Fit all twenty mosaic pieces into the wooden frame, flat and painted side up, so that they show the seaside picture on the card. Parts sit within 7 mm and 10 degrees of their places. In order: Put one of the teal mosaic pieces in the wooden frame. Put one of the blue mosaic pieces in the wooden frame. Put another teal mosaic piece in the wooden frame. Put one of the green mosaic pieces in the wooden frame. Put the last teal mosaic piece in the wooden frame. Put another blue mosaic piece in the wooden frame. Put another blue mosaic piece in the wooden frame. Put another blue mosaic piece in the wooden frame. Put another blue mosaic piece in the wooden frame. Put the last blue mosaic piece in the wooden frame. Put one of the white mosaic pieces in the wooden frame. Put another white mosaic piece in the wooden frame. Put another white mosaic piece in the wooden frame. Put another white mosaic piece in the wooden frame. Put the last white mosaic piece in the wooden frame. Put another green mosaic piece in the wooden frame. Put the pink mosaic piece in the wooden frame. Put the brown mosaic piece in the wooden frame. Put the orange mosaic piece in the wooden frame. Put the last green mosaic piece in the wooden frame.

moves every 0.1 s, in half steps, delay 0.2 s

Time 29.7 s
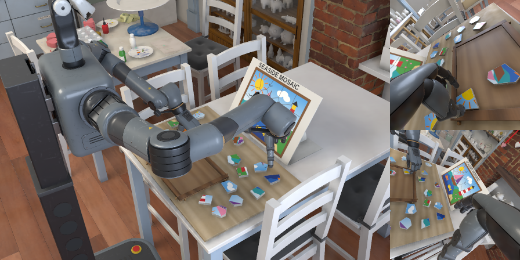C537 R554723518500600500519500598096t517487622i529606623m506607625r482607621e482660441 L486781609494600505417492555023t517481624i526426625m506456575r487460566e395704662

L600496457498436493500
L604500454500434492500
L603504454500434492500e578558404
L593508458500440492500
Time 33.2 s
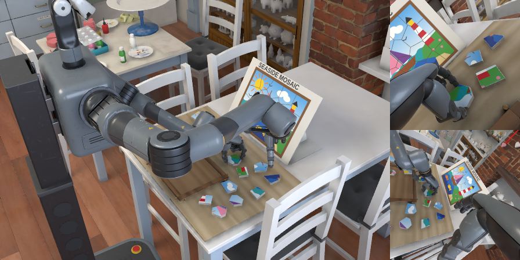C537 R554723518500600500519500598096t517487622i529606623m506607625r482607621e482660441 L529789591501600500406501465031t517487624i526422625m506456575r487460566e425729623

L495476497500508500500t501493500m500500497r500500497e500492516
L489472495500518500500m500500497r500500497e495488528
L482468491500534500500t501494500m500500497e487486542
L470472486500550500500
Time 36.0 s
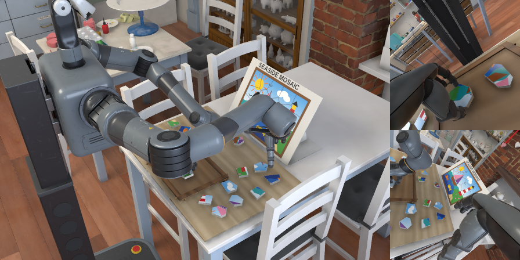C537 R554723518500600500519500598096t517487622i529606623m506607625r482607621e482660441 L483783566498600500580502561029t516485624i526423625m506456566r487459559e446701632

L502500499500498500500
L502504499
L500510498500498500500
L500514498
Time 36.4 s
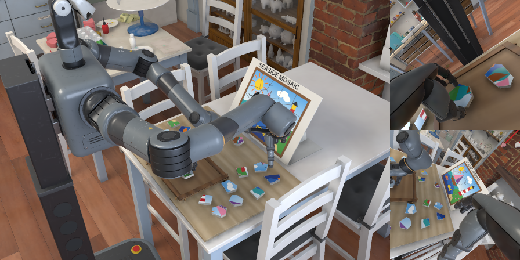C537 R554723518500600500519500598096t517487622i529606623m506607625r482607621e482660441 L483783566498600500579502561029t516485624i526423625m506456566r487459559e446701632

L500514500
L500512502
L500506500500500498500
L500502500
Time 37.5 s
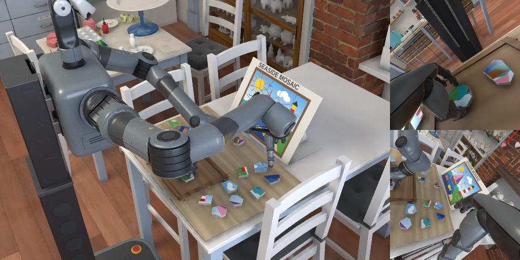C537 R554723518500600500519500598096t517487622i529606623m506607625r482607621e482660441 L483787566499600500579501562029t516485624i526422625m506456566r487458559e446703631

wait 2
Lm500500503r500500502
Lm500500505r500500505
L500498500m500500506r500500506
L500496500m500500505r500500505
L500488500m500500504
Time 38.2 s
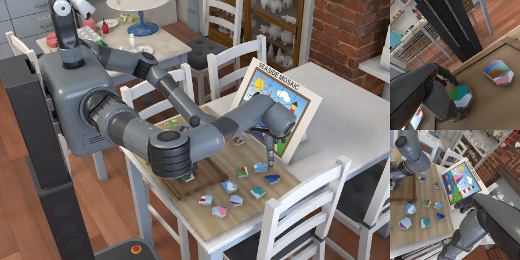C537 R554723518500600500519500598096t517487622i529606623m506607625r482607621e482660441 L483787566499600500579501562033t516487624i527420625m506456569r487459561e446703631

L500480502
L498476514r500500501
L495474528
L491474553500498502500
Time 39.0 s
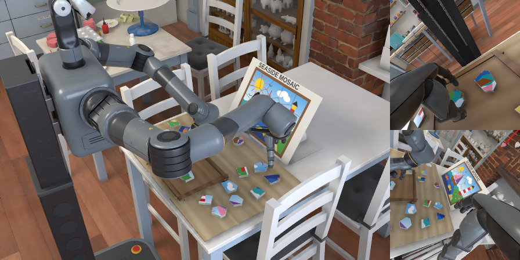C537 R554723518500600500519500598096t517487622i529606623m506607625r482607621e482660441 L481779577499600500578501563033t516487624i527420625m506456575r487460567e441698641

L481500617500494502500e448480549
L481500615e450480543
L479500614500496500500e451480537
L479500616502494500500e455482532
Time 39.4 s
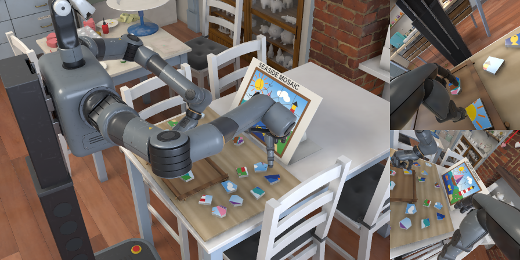C537 R554723518500600500519500598096t517487622i529606623m506607625r482607621e483660441 L477779599499600500575501566033t516487624i527420625m506456575r487460567e430693654

L481500617502494500500e458482527
L481502617500494502500e466486520
L481502615500494502500e471488515
L482506605502496500500e477494511
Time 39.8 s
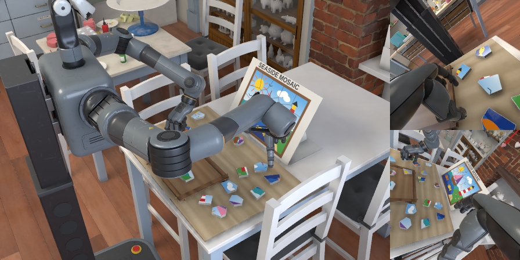C537 R554723518500600500519500598096t517487622i529606623m506607625r482607621e482660441 L472778627499600499572501569033t516487624i527420625m506456575r487460567e419689662

L484512589502496500500e486500505
L491514562e494500500
L495510538
L498504516
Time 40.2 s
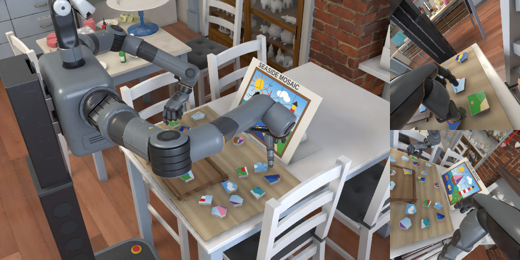C537 R554723518500600500519500598096t517487622i529606623m506607625r482607621e483659441 L468780650499600499569502572033t516487624i527420625m506456575r487460567e414688664

hold
hold
L498506500500498500500t501498500i500502500
L500514500t501494499i500506499m500500498r500500498
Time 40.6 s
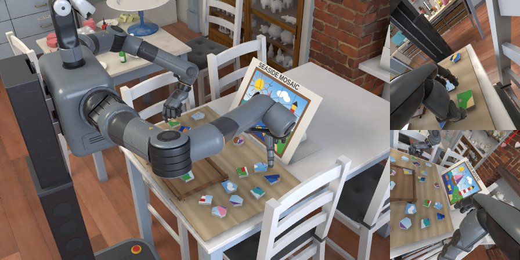C537 R554723518500600500519500598096t517487622i529606623m506607625r482607621e482660441 L468781655498600499569502572033t516487624i527420625m506456575r487460567e414688664

L500522500t500499500i500502500m500499500r500501500
L500526500m500500501
L500524498r500500501
L500520500
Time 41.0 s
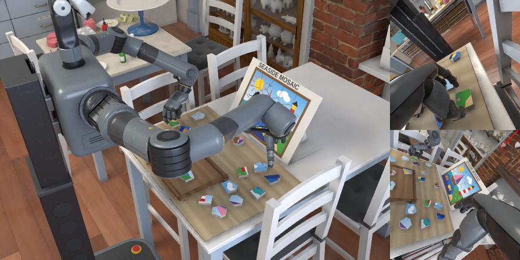C537 R554723518500600500519500598096t517487622i529606623m506607625r482607621e482660441 L467784655498600499568502573027t517484623i526424625m506456574r487460566e415690663

L498512500
hold
hold
Lt500494500i499505500
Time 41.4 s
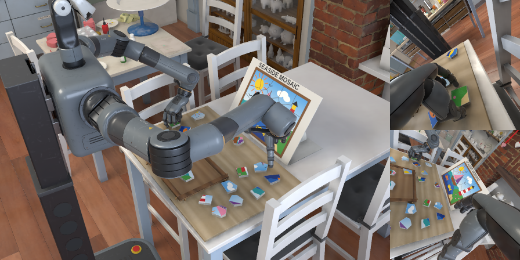C537 R554723518500600500519500598096t517487622i529606623m506607625r482607621e482660441 L467788655498600499568502573030t517486624i526422625m506456575r487460567e416692662

hold
Li499505500
Lt500495500i499506500
Lt500495500
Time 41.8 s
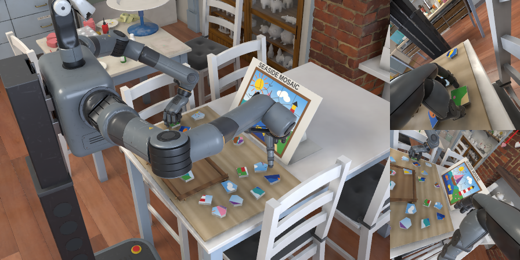C537 R554723518500600500519500598096t517487622i529606623m506607625r482607621e482660441 L467788655498600499568501573025t516483624i526427625m506456575r487460567e416692662

Lt501497499i500503499m500500499
Lt501494499i500505499m500500497r500500497
hold
L500496500t501492499i500507499m500500497r500500497
L500490500m500500497r500500497
L501480494500496500500
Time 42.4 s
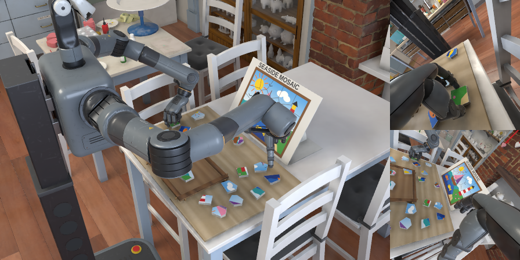C537 R554723518500600500519500598096t517487622i529606623m506607625r482607621e482660441 L467788655498600499568502573023t516482624i526429625m506456573r487460564e416692662

L503472480498492500500m500500497r500500497
L506470458498482500500
L508470434500470502500m500500497r500499498
L509478409500460502500e483486510
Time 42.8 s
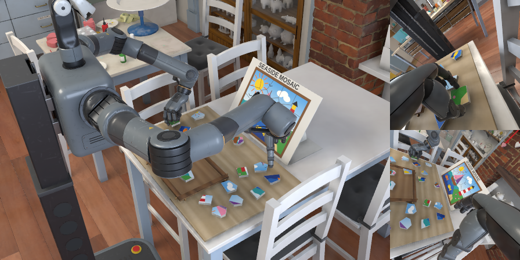C537 R554723518500600500519500598096t517487622i529606623m506607625r482607621e482660441 L468784652499600499565502576022t516481623i526429625m506456569r487460561e414690663

L513488392498452501500e486492507
L515496384496448501500e484500504
L514500382496448501500e485506502
L514500380496448501500e489506501
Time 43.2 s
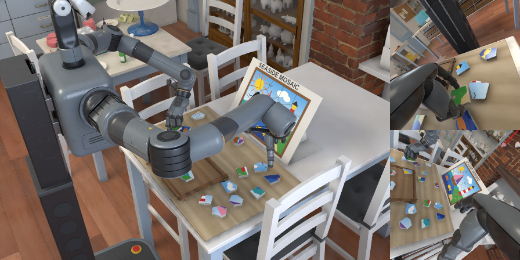C537 R554723518500600500519500598096t517487622i529606623m506607625r482607621e482660441 L471780631498600498538503592022t516481623i526429625m506456567r487459559e411688665

L514498380496448501500e496506499
L514500380496446499500e500508498
L514500382496446499500e507510496
L513498386496450499500
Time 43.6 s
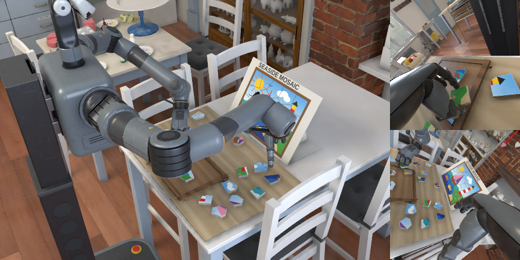C537 R554723518500600500519500598096t517487622i529606623m506607625r482607621e483659441 L474780606498600495499505600022t516481623i526429625m506456567r487459559e409689665

L513498394495454497500
L510498395495456497500e493564478
L511498393495456497500e469610461
L513498392497454495500e456636437
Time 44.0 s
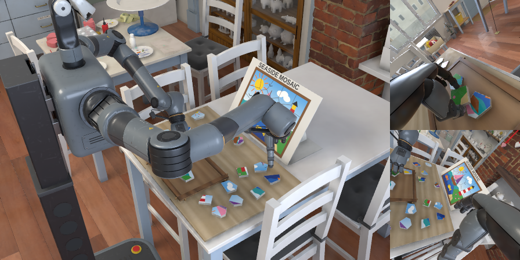C537 R554723518500600500519500598096t517487622i529606623m506607625r482607621e482660441 L477780582500600493464507593022t516481623i526429625m506456567r487459559e412693663

L513502398497454495500e451640415
L515508409497456495500
L511512433499466496500
L507510456501478496500
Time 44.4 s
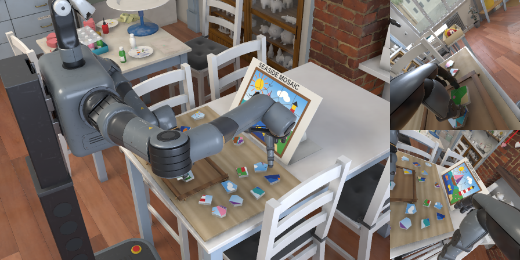C537 R554723518500600500519500598096t517487622i529606623m506607625r482607621e482660441 L479780562503600491439509578022t516481623i526429625m506456567r487459559e405718651

L503508478500490498500
hold
hold
L500500500
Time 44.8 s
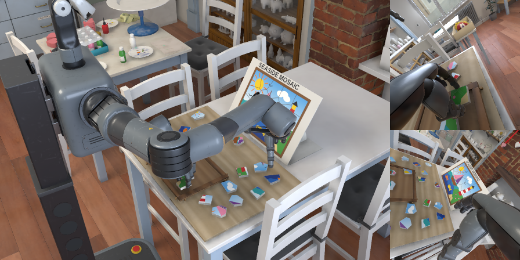C537 R554723518500600500519500598096t517487622i529606623m506607625r482607621e482660441 L481782551506599491426510566022t516481623i526429625m506456567r487459559e401731638

hold
L498504500500496498500
L498510500499494498500
L498514500499496498500
L500516500
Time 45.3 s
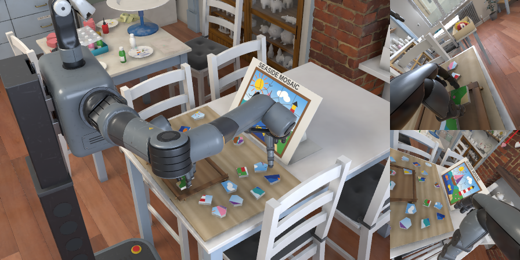C537 R554723518500600500519500598096t517487622i529606623m506607625r482607621e482660441 L481783551506599491425511566022t516481623i526429625m506456567r487459559e400732637

L500514500
L500512500
L500510500
hold
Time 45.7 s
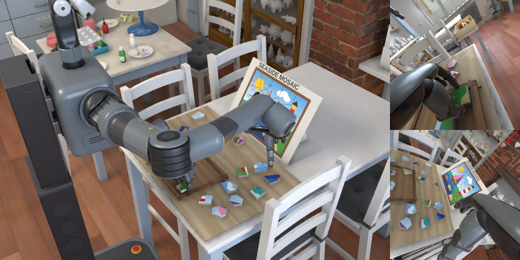C537 R554723518500600500519500598096t517487622i529606623m506607625r482607621e482660441 L481786551508599490424512564022t516481623i526429625m506456567r487459559e398733636

hold
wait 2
Rm500487500r500495501
Rm500461491r502473499
Ri500499500m500443469r505441478
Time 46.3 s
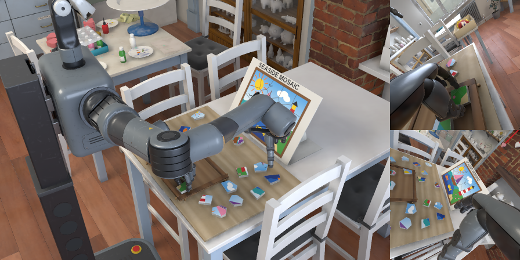C537 R554723518500600500519500598096t517487622i529606623m506607625r482607621e482660441 L481787551508599491424512564022t516481623i526429625m506456567r487459559e398733636

Rm500452455r504441453
Rm500475460r502464448
Rr500490466
Rr500501489
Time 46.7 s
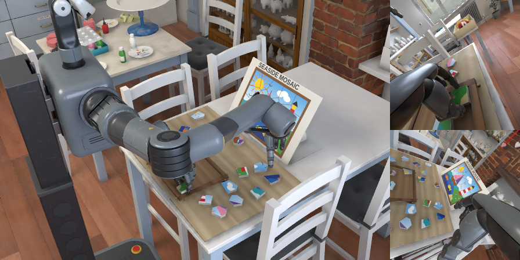C537 R554723518500600500519500598074t517487622i529605624m506550597r487550601e482660441 L481787551508599491424512564022t516481623i526429625m506456567r487459559e398733636

Rm500500498r500500497
Rt500504501i499491501 Lt501496500i500504499
Rt500510502i499485502 Lt500499500i500501500
Rt500511501i499484501 Lt500501500i500499500
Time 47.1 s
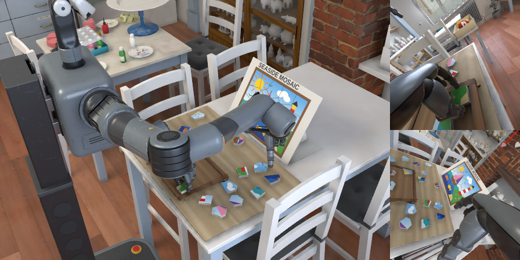C537 R554723518500600500519500598071t517487622i529605624m506544575r487541568e482660441 L481787551508599491424512564022t516481623i526429625m506456567r487459559e398733636

Rt500512500i499487500 Lt500502500i500499500
Rt500512500i499490500 Lt500503500i500498500
Rt500513500i500495500
Rt500507500i500497500 Lt500503500
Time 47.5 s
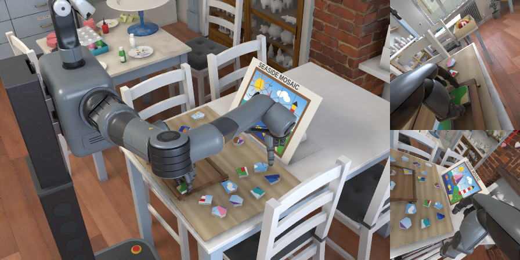C537 R554723518500600500519500598048t517501623i527586625m506544575r487540567e482660441 L481787551508599491424512564024t516482623i526427625m506456567r487459559e398733636

Rt500505500 Lt500503500
Ri500496500r500500499 Lt500504500
Rt500499500i500499500
Rt500502500i500497500
Rt500501500i500501500 Lt500503500
Lt500503500
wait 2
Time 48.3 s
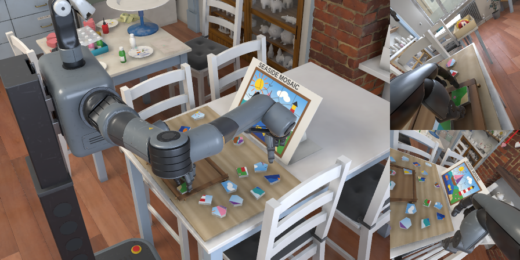C537 R554723518500600500519500598034t517511623i526579625m506544575r487540566e482660441 L481787551508599491424512564026t516484623i526426625m506456567r487459559e398733636

L500500500
L500496500
L500486500t500502501
L499476506t500499501i500499500m500500502r500500502
L498472516t501497500m500500505r500501504
L496472534502498500500t501496500m500500506r500501505
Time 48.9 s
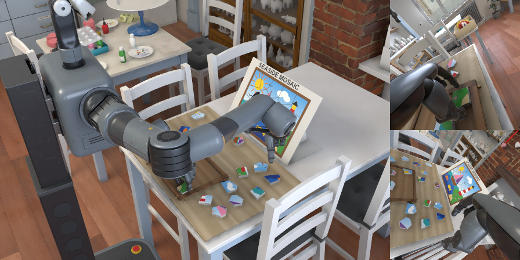C537 R554723518500600500519500598034t517511623i527581625m506544575r487540566e482660441 L481786551508599491424512564029t516486623i526426625m506456567r487459559e398733636

L492474558502494500500m500500505r500501505
L486476579501492502500m500500503
L484470597501490502500m500500502r500500502
L483460607501490502500
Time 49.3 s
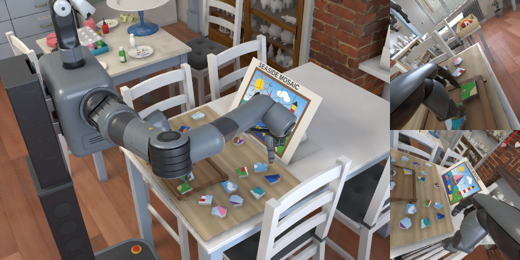C537 R554723518500600500519500598034t517511623i527581625m506544575r487540566e482660441 L479779561508599492422511562026t517483624i526425625m506457573r487460565e395729642

L482452611503490503500
L483446609503488503500
L484444612503488503500
R500504502500502500500 L485444610503490505500e460384552
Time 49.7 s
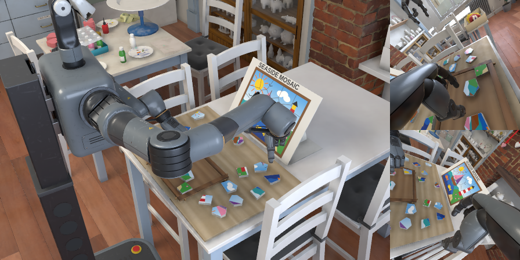C537 R554723518500600500519500598034t517511623i527581625m506544575r487540566e482660441 L475770584507600494418509556026t517483624i526425625m506457575r487460566e385716655

R498518508500510500500 L482442611503490505500
R496542516500522500500 L484442612501490502500
R491574527498536500500 L485444610501490502500
R489592536500546500500 L483446607503490505500
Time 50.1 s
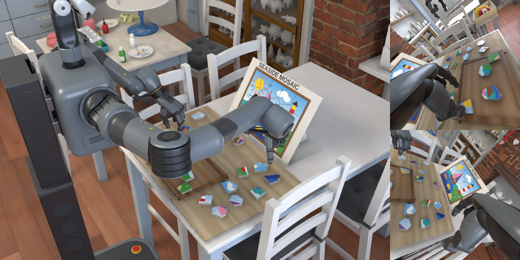C537 R554726519500600500525500597034t517511623i527581625m506544575r487540566e483660441 L471757608505600496413506549026t517483624i526425625m506457575r487460566e375692666

R488594540502548499500 L484448603503490505500
R488590540500548498500 L485450599501490502500
R485592542500548498500 L485450599501490504500
R485596542503550497500 L484448605503488505500
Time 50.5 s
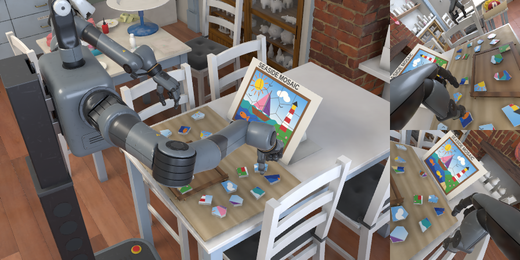C537 R552745526499600500555501583034t517511623i527581625m506544575r487540566e484667441 L468745631504600498410504542026t517483624i526425625m506457575r487460566e367665666

R488600540503552497500 L483446607501488504500
R490600541501552496500 L483444607501490504500
R491588537499546498500 L485448599501490504500
R493570529499536498500 L488456588501492504500
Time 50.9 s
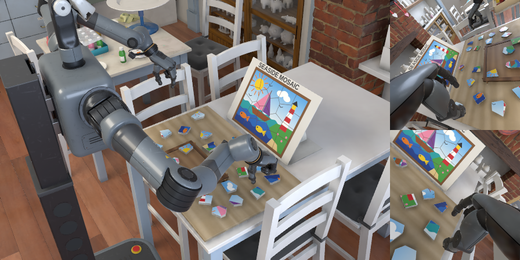C537 R549767535499600501582500557034t517511623i527581625m506544575r487540566e485690445 L464733654502600499406502535026t517483624i526425625m506457575r487460566e361649661

R495548519500526498500e490554531 L490468564501494502500
R495530511500516498500 L493480537
R499514504 L496490517500498502500
hold
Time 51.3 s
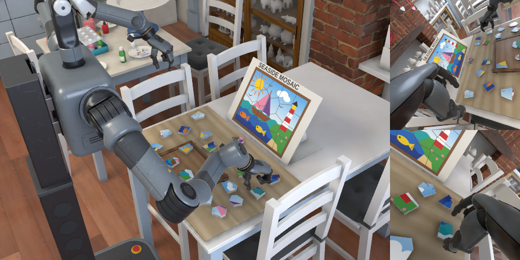C537 R548780540500600501593499536034t517511623i527581625m506544575r487540566e482709453 L462724671501600500404500530026t517483624i526425625m506457575r487460566e359644658

R500500500
hold
hold
R503502497
R506506493500498498500
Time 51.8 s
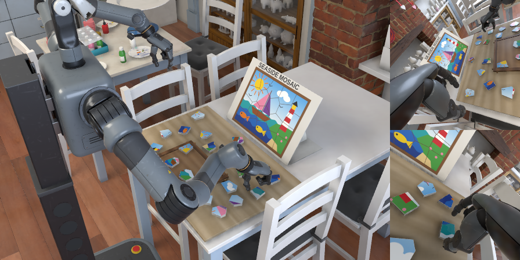C537 R548781541501600501594499535034t517511623i527581625m506544575r487540566e482711454 L461723672500600500404500529026t517483624i526425625m506457575r487460566e359644658

R506510493500496498500
R504512493500496500500
R503516497
R500518498500498500500
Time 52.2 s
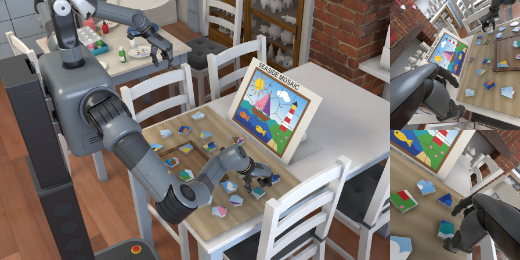C537 R549783540502600501593498536034t517511623i527581625m506544575r487540566e481711454 L461723672500600500404500529026t517483624i526425625m506457575r487460566e359644658

R500518500
R500516500
R500514498
R500512498
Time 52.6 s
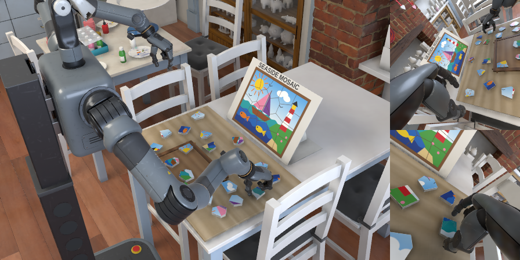C537 R549787539501600501593498538034t517511623i527581625m506544575r487540566e481713455 L461723672500600500404500529026t517483624i526425625m506457575r487460566e359644658

hold
hold
R500504500
hold
hold
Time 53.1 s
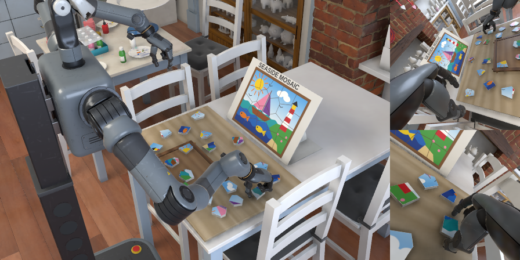C537 R549788539501600501593498538035t517511623i527581625m506544575r487540566e481714455 L461723672500600500404500529026t517483624i526425625m506457575r487460566e359644658

R498502500500506498500t500501500
R496500499500510498500
R498498500500508500500
hold
hold
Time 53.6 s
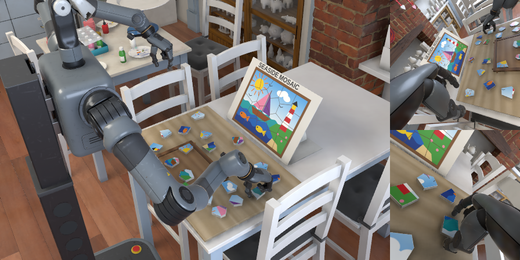C537 R549788539502600501594498535034t516512623i527581625m506544575r487540566e480715456 L461723672500600500404500529026t517483624i526425625m506457575r487460566e359644658

R498500500
Rt500502500i500498500
R500500500t500505500i499495500
hold
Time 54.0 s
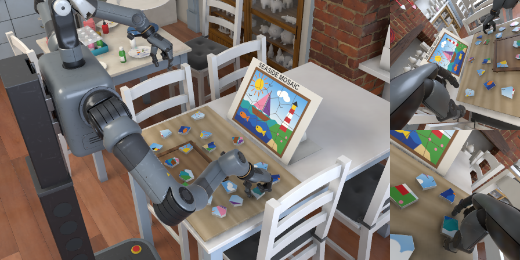C537 R549788539502600501594498533034t517512623i527581625m506544575r487540566e480715456 L461723672500600500404500529026t517483624i526425625m506457575r487460566e359644658

Rt500504500i499495500
Rt500504500i499495500
Ri499495500
Rt500504500i499495500
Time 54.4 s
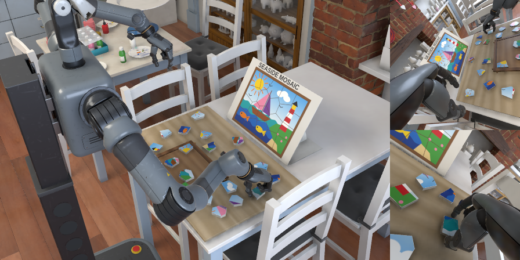C537 R549788539502600501594498533026t517517623i526575625m506544575r487540566e480715456 L461723672500600500404500529026t517483624i526425625m506457575r487460566e359644658

Rt500501500i500498500
Rt501505500i500494499m500500497r500500498
Rt501505499r500500497
Rt501507499i500493498m500500497
R500494500m500500497r500500497
R498486501m500500497r500500497
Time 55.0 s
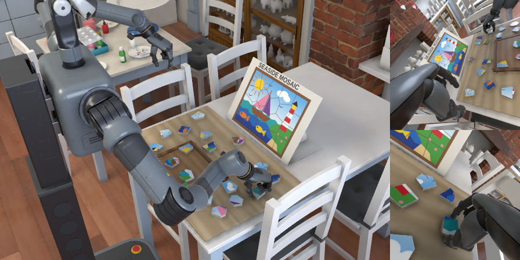C537 R549788539502600501594498533023t517518624i526572625m506544573r487541565e480715456 L461723672500600500404500529026t517483624i526425625m506457575r487460566e359644658

R493476504500492500500m500500497
R483472510500482500500m500500497r500501497
R467470525500466500500
R450470535500450500500e517458482
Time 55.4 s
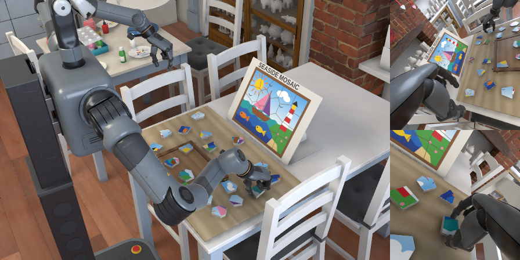C537 R548785539502600501594498535023t517518623i526571625m506544569r487541561e480713455 L461723672500600500404500529026t517483624i526425625m506457575r487460566e359644658

R435480543500436500500e524452486
R428492550500426500500
R423498553501424502500
R422498555501422502500
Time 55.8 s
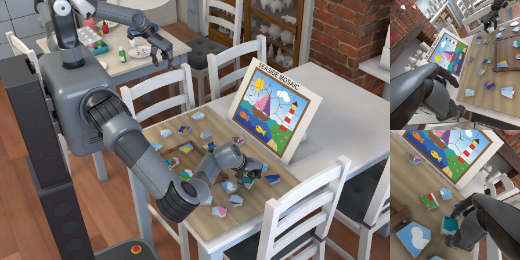C537 R538780547502600501576498565023t517518623i526571625m506544567r487542559e483705451 L461723672500600500404500529026t517483624i526425625m506457575r487460566e359644658

R423500553500422502500m500500499
R425500553500422502500
R423498553500422502500
R423498553500422502500
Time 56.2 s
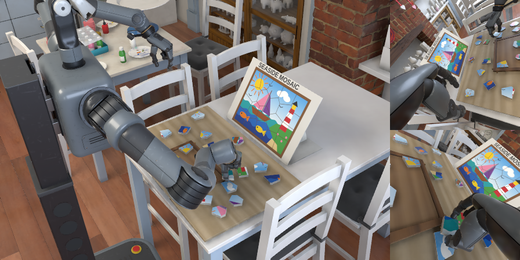C537 R521780558501600501528499596023t517518623i526571625m506544567r487542559e492697455 L461723672500600500404500529026t517483624i526425625m506457575r487460566e359644658

R425498553500422502500 L500500500
R424498555500422500500
R422498556500420500500
R422498555500422502500
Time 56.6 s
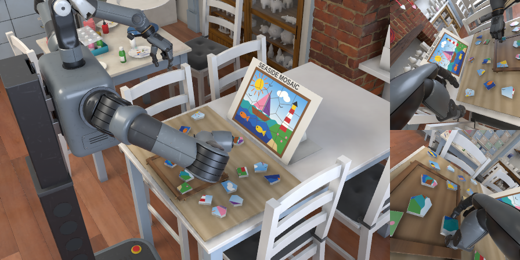C537 R505780569500600501470499595023t517518623i526571625m506544566r487542559e504688470 L461723672500600500404500529026t517483624i526425625m506457575r487460566e359644658

R420498554500422502500
R422498555500422500500
R424498555498422500500
R424500555498424500500
